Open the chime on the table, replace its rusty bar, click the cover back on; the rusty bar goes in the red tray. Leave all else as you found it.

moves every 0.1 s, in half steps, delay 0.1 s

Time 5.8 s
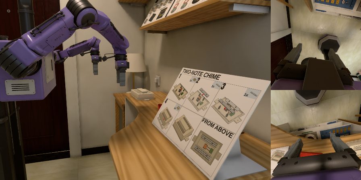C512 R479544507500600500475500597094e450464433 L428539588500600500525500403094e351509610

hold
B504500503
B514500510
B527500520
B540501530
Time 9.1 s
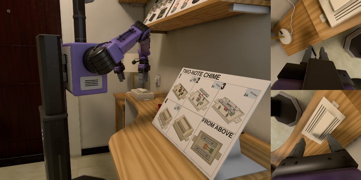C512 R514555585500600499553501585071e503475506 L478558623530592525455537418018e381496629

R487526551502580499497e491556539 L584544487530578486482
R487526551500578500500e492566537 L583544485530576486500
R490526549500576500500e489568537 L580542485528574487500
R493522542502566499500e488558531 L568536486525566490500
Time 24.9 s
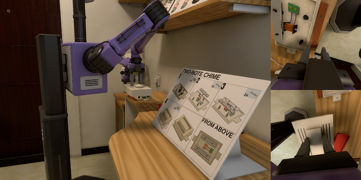C512 R501549528500600501595500531042e520462453 L488575595500600500410500457039e414497630

L503510505500506500490e501514502
L506520508500510500500
L506530508500510500500
L505530507
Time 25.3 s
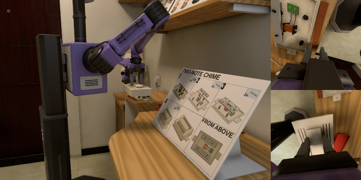C512 R501549528500600501595500531042e520462453 L488577596500600500408500460029e415500630

L502526503
L500522500
L500514500
L499510498
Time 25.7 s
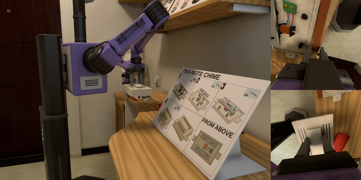C512 R501549528500600501595500531042e520462453 L489581596500600500408500461029e416501630

L496506498500498500500
L493504497500494500500
hold
L494506499
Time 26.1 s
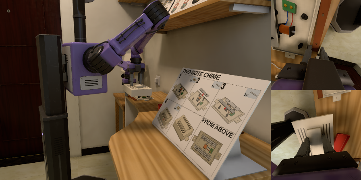C512 R501549528500600501595500531042e520462453 L488581596501600500409501460029e415501630

hold
hold
hold
L496504501500500503471
hold
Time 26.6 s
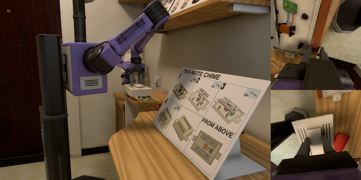C512 R501549528500600501595500531042e520462453 L488581596501600500409501459028e415501630

hold
hold
hold
hold
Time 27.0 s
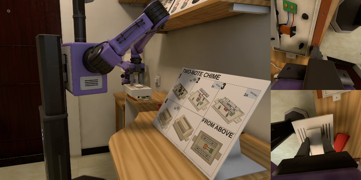C512 R501549528500600501595500531042e520462453 L488581596500600500409500459000e415501630

L495506511
L492506523
L487506534
L485506538
L485506540
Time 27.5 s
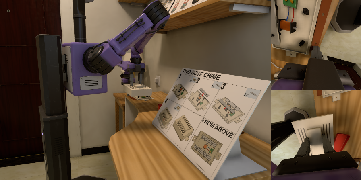C512 R501549528500600501595500531042e520462453 L486581600500600500409500459000e412501631

L485506540
L485506540e472512505
L486506539
L486506539
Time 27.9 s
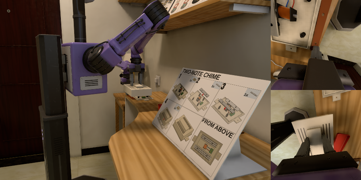C512 R501549528500600501595500531041e520463452 L484581606500600500409500459000e408502631

L488506538
L489506530
L493504517
L496492508
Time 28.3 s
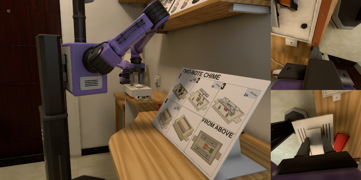C512 R501549528500600501595500531041e520463452 L483581611500600500409500459000e405503632

L500482503500500500526
L502474503500502500500
L506472501500504500539
L506478501
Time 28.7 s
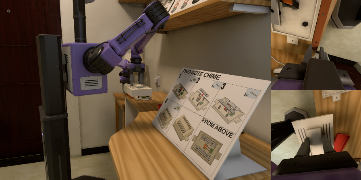C512 R501549528500600501595500531041e520463452 L483578611500600500408500460039e404501632

L506482501500504500500
hold
hold
hold
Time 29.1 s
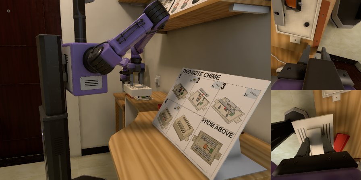C512 R501549528500600501595500531041e520463452 L483576611500600500408500462039e404501632

hold
L503516498500502500496
L505530497500504500500
L504538495
L503532498500504500500
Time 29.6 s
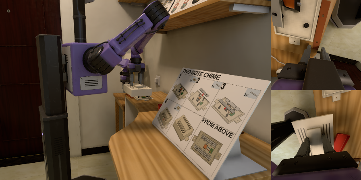C512 R501549528500600501595500531041e520463452 L484580611500600500407500463035e406502632

L502520499
hold
hold
hold
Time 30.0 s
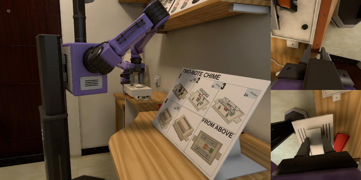C512 R501549528500600501595500531041e520463452 L484582611500600500407500464035e407502632

L500500500500500500465
hold
hold
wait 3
L499486498e496502501
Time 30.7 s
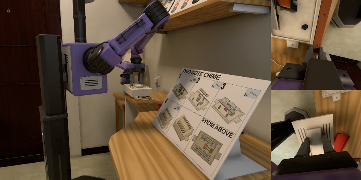C512 R501549528500600501595500531041e520463452 L484582611500600500407500464021e407502632

L499470498
L497450500
L496438501500498500500
L488440501500486500500
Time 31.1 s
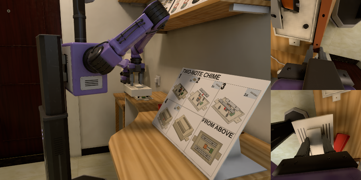C512 R501549528500600501595500531041e520463452 L484576611500600500407500464021e405501632

L480452502500470500500
L468468503500454500500
L459480505500444500500
L455484505500440500500e451502500
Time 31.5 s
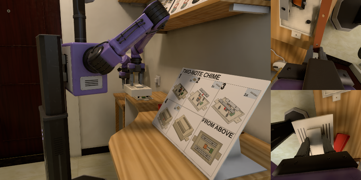C512 R501549528500600501595500531041e520463452 L480570611501600500416501445021e399498632

L455486505498440501500
L462488505498448501500
L468492503498458501500
L481496501500474500500
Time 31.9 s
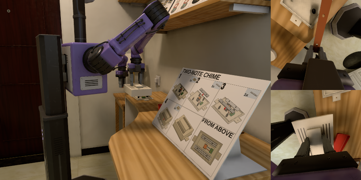C512 R501549528500600501595500531041e520463452 L473568612500600500437500422021e392499631

hold
L497498500
hold
hold
hold
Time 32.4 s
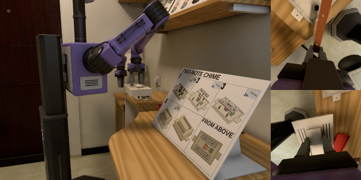C512 R501549528500600501595500531041e520463452 L472567612500600500442500419021e391499631

B500500498
B500500491
B501500481
B502500470
L503500498 B502500461
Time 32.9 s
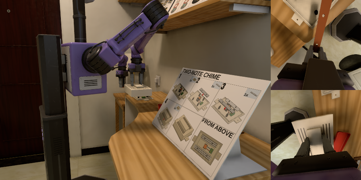C512 R502549525500600500596500527041e518463448 L477567610500600500438500422021e398499632

B503500452
R500498497 B503500444
B503500437
B504500431
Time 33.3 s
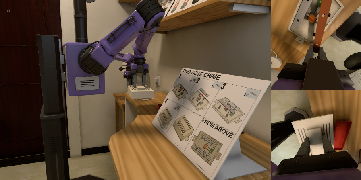C512 R507549511500600500599500511041e510463433 L496568600500600500426500432021e420499634

L500498497 B504500425
R500500497 B504500421
B504500417
B505500416
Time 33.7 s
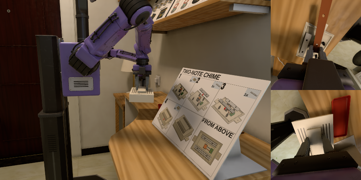C512 R509549491500600500599500489041e494463414 L518568580500600500413500451021e452499631

B505500415
B505500416
B504500418
B504500421
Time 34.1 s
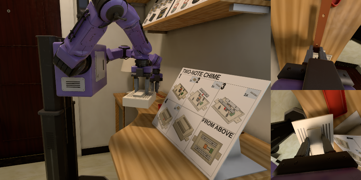C512 R507549470500600500594500465041e474463399 L537568554500600500404500473021e485499619

B504500426
R498498501 B504500431
B503500438
B503500446
